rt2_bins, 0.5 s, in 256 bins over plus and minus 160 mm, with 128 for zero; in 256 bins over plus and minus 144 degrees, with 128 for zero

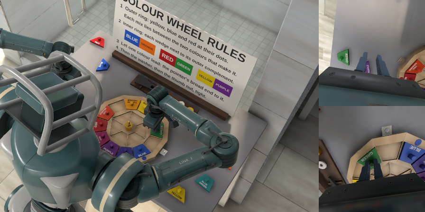R 391 -107 37, 1 1 -100, -100 -5 -1, 12. L 335 268 60, 0 0 -100, 17 -99 0, 27. Base. Camera -296 -528 1401, 47 28 -83, 56 -83 4

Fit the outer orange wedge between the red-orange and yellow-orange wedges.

0 128 127 128 128 128 128 189 128 128 128 128 128 128 193 128 128 128
